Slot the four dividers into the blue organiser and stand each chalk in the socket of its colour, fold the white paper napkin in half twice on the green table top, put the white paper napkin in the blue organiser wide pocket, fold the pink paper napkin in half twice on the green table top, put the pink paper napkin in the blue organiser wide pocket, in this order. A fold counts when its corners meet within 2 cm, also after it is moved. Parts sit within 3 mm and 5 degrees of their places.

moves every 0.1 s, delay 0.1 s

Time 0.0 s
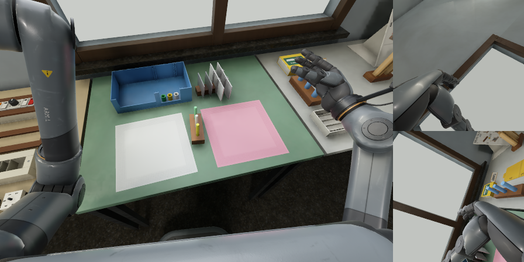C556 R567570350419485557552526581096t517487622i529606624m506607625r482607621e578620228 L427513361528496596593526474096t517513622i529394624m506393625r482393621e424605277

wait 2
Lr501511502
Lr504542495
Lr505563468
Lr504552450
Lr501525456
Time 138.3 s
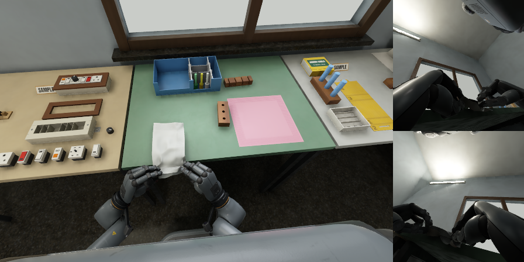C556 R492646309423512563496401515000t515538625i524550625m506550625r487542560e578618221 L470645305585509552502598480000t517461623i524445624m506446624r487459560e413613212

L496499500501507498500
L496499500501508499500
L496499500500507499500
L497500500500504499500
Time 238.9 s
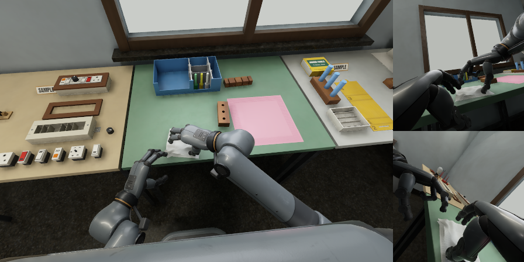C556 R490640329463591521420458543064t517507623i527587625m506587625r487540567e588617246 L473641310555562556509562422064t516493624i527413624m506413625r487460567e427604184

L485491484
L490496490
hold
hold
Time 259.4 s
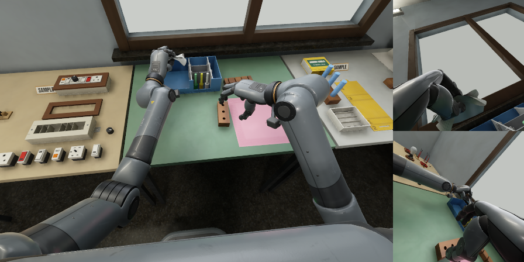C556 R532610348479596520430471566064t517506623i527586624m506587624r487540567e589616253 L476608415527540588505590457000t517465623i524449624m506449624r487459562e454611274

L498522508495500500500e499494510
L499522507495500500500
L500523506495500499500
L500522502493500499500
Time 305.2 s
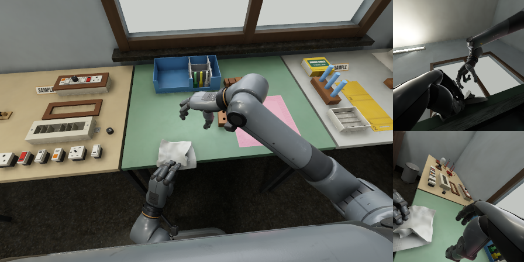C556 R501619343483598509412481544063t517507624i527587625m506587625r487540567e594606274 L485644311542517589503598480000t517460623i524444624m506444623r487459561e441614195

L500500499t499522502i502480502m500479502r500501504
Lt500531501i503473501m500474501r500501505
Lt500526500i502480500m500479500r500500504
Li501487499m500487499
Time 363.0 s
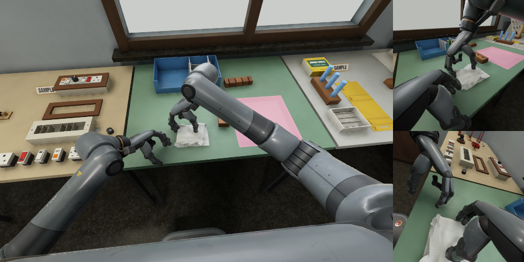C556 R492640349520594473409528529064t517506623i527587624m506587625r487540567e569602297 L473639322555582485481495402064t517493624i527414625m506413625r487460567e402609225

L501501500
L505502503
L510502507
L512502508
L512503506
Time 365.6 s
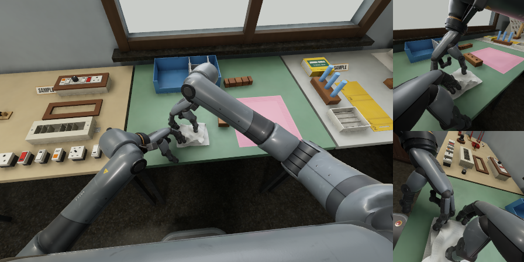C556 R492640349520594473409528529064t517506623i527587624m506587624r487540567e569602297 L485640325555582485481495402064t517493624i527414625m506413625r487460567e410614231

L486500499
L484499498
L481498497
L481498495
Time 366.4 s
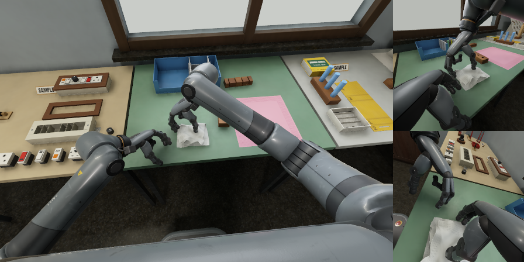C556 R492640349520594473409528529064t517506623i527587624m506587625r487540567e569602297 L473639322555582485481495402064t517493624i527414625m506413625r487460567e403609225

L500500500
L501500500
L505501503501500496500
L511502506502500493500
L515503507502499492500
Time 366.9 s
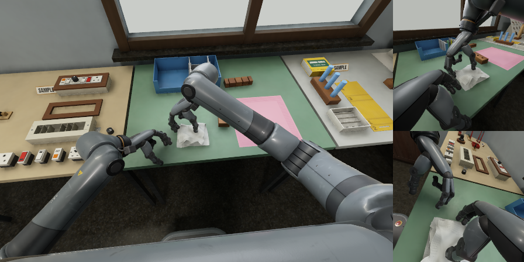C556 R492640349520594473409528529064t517506623i527587624m506587625r487540567e569602297 L474639323556581485481496402064t517493624i527414625m506413625r487460567e403609225

L516502507501499492500
L514502505501500495500
L512501503
L510500501
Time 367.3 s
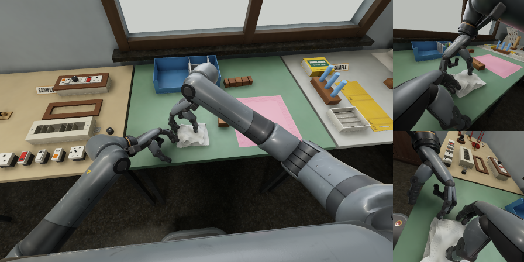C556 R492640349520594473409528529064t517506623i527587624m506587625r487540567e569602297 L480640325564575487481500402064t517493624i527414625m506413625r487460567e407612226

L509500500
L508500501
L508500501
L508500501
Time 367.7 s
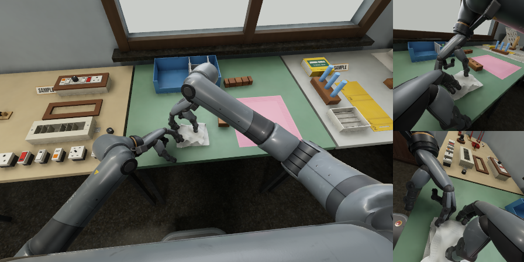C556 R492640349520594473409528529064t517506623i527587624m506587625r487540567e569602297 L485640326565575487481500402064t517493624i527414625m506413625r487460567e409614227

L508500500
L507500500
L507501501
L507501501
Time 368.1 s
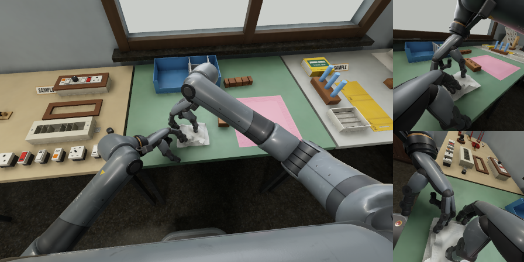C556 R492640349520594473409528529064t517506623i527587624m506587625r487540567e569602297 L488639326564575488481500402064t517493624i527414625m506413625r487460567e411615228

L506500500
hold
hold
L500500501
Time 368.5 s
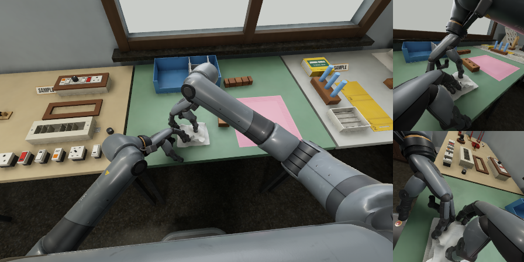C556 R492640349520594473409528529064t517506623i527587624m506587625r487540567e569602297 L490640326564575488481500402064t517493624i527414625m506413625r487460567e412616229

hold
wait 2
L497500500
L495500500
L491500499
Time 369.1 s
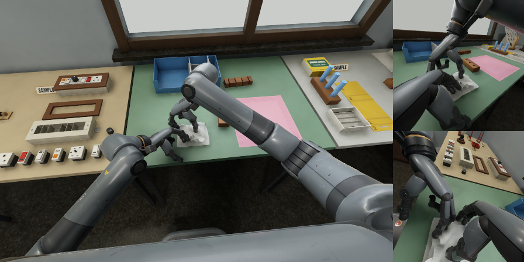C556 R492640349520594473409528529064t517506623i527587624m506587625r487540567e569602297 L489639326564575488481500402064t517493624i527414625m506413625r487460567e412616229

L488500499
L486500499
L484499499
L481499497499500503500
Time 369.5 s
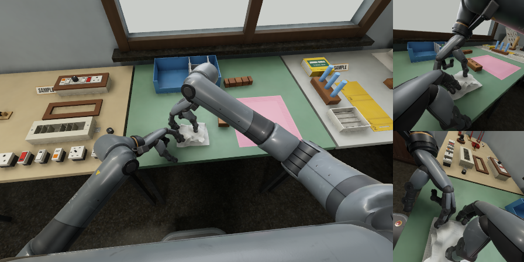C556 R492640349520594473409528529064t517506623i527587624m506587625r487540567e569602297 L484639325565575488481500402064t517493624i527414625m506413625r487460567e409614227

L478498495498500507500
L478498494498500508500
L480499494498500508500
L488500496
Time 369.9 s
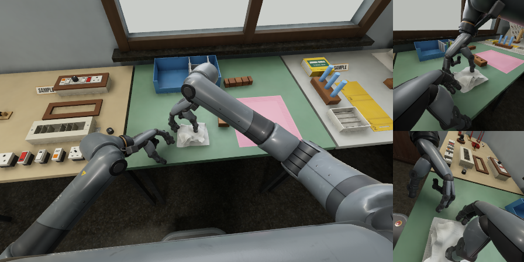C556 R492640349520594473409528529064t517506623i527587624m506587625r487540567e569602297 L475639323557581486481496402064t517493624i527414625m506413625r487460567e404610225

L496500499499501502500
hold
hold
L511500493
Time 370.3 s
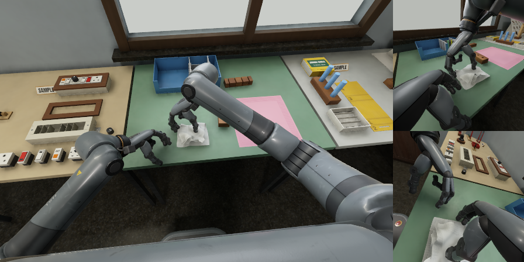C556 R492640349520594473409528529064t517506623i527587624m506587625r487540567e569602297 L473639322555582485481494402064t517493624i527414625m506413625r487460567e402609225

L522499487
L530498487
L533499490
L533501496
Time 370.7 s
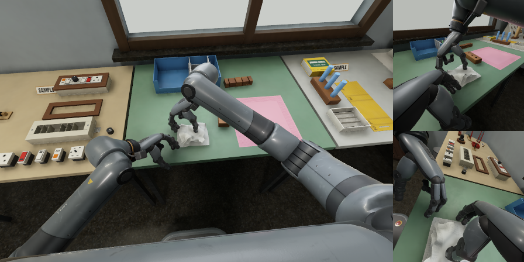C556 R492640349520594473409528529064t517506623i527587624m506587625r487540567e569602297 L482638318555582485481495402064t517493624i527414625m506413625r487460567e406611224

L531503502
L527504505
L519505506
L508503506
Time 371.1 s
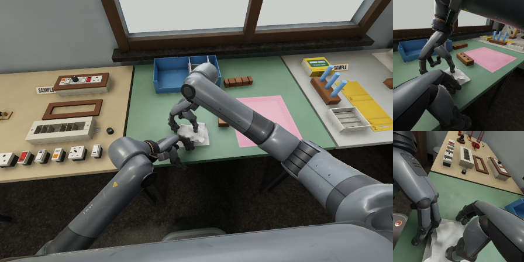C556 R492640349520594473409528529064t517506623i527587624m506587625r487540567e569602297 L495639318555582485481494402064t517493624i527414625m506413625r487460567e413616227

L499502506
L494500505
L493500504
L493500502
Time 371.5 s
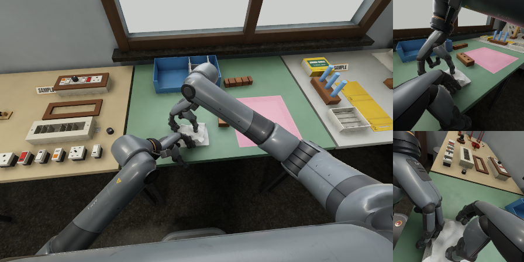C556 R492640349520594473409528529064t517506623i527587624m506587625r487540567e569602297 L494640320555582485481495402064t517493624i527414625m506413625r487460567e415617230

L493500502
L493500502
L493500501
L493500501
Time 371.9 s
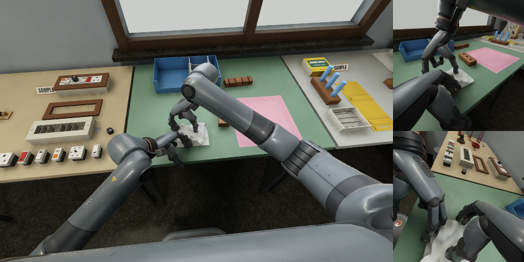C556 R492640349520594473409528529064t517506623i527587624m506587625r487540567e569602297 L492640321555582485481495402064t517493624i527414625m506413625r487460567e413616230

L493500501
L493501502
L493501502
L493500501
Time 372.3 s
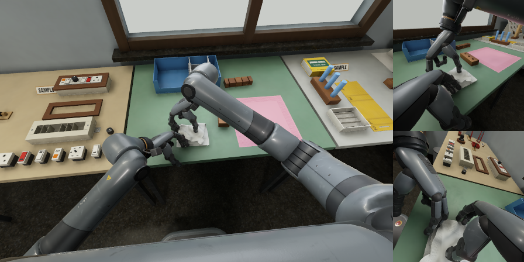C556 R492640349520594473409528529064t517506623i527587624m506587625r487540567e569602297 L488640321555582485481495402064t517493624i527414625m506413625r487460567e411615229

L495500501
L497500501
Rm500503500
hold
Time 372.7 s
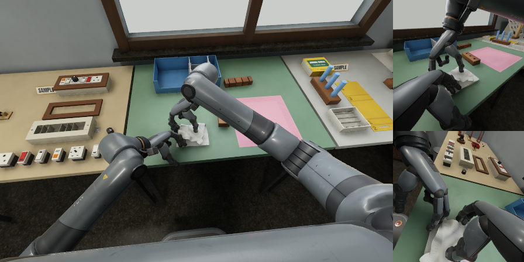C556 R492640349520594473409528529064t517506623i527587624m506587625r487540567e569602297 L487640322555582485481495402064t517493624i527414625m506413625r487460567e410614229

hold
L501500498
L502500495
Rm500503501 L502499492
L501498490
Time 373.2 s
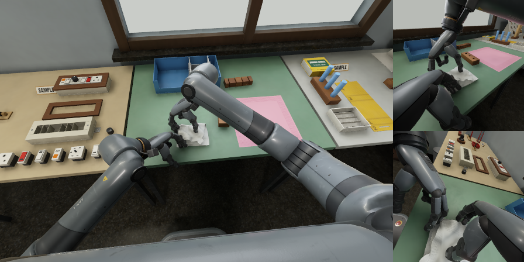C556 R492640349520594473409528529064t517506623i527587624m506587624r487540567e569602297 L487640320555582485481495402064t517493624i527414625m506413625r487460567e410614228

L494497490
L486497492
L479497497
L475498503
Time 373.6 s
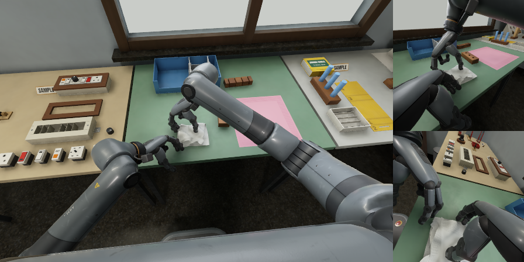C556 R492640349520594473409528529064t517506623i527587624m506587624r487540567e569602297 L483639316555582485481495402064t517493624i527414625m506413625r487460567e408613223

L474501510
L477502515
L486501512
hold
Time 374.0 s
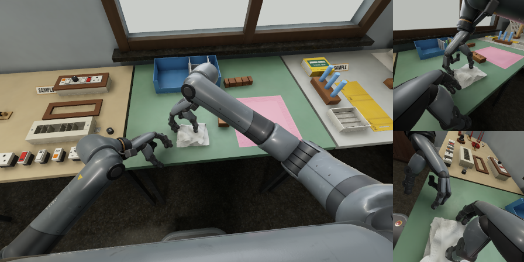C556 R492640349520594473409528529064t517506623i527587624m506587624r487540567e569602297 L474639320555582485481495402064t517493624i527414625m506413625r487460567e402609224

Rm500503501
hold
L501500501
L507499505
L514498509
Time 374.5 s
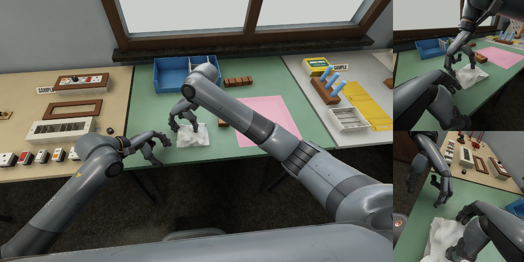C556 R492640349520594473409528529064t517506623i527587624m506587625r487540567e569602297 L473639321555582485481494402064t517493624i527414625m506413625r487460567e402608224

L517497510
L517498510
L514502508
L510504505
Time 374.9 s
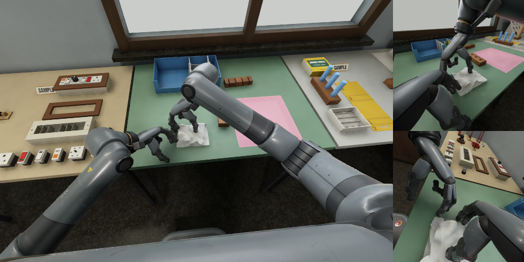C556 R492640349520594473409528529064t517506623i527587624m506587625r487540567e569602297 L479638325555582484481494402064t517493624i527414625m506413625r487460567e405611230

L505506502
L502505501
L500504501
L500503501
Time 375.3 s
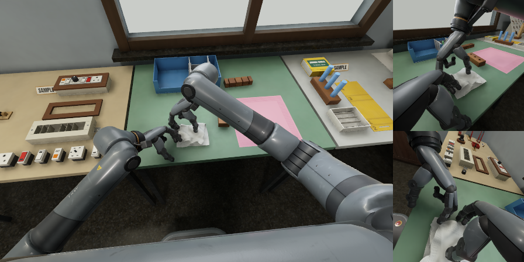C556 R492640349520594473409528529064t517506623i527587624m506587625r487540567e569602297 L482640326555582485481494402064t517493624i527414625m506413625r487460567e407613232

L500502500
L500501499
L501501497
L501501495
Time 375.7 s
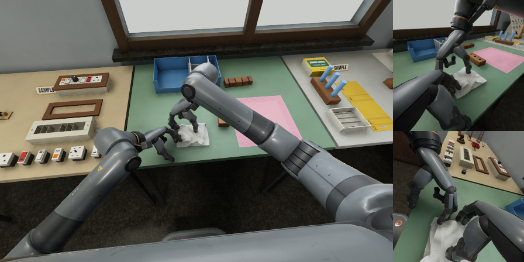C556 R492640349520594473409528529064t517506623i527587624m506587625r487540567e569602297 L482640326555582485481495402064t517493624i527414625m506413625r487460567e407613232

L502501495
L502501495500500500500m500501500
L502501495
L501501495
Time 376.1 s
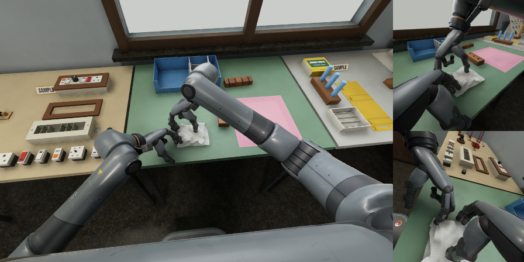C556 R492640349520594473409528529064t517506623i527587624m506587625r487540567e569602297 L483640324555582485481495402064t517493624i527414625m506412625r487460567e407613230

L501500495
Rm500503500 L501500495
Lm500501500
Lm500501500
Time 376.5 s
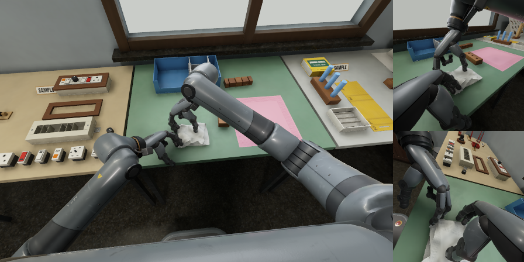C556 R492640349520594473409528529064t517506623i527587624m506587625r487540567e569602297 L483640322555582485481495402064t517493624i527414625m506413625r487460567e407613228

hold
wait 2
Rm500503501 L500499500
L500497500
L499494500
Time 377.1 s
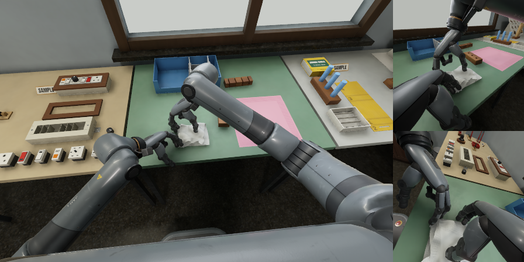C556 R492640349520594473409528529064t517506623i527587624m506587624r487540567e569602297 L484640322555582485481495402063t517493624i527414625m506413625r487460567e407613228

L496493500
L489496500
L481500500m500499500
L480501500e492494491
